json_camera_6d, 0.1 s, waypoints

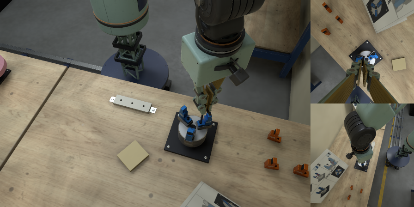R 134 4 671, 6 53 85, -92 36 -16, 4. Camera 778, -6 -53 -85
{"arm": {"position": [0.134, 0.004, 0.671], "rotation": [0.384, 0.771, -0.507, -0.921, 0.356, -0.156], "gripper": 0.004}}

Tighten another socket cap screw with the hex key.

{"arm": {"position": [0.134, 0.004, 0.671], "rotation": [0.941, 0.254, -0.224, -0.333, 0.811, -0.481], "gripper": 0.000}}
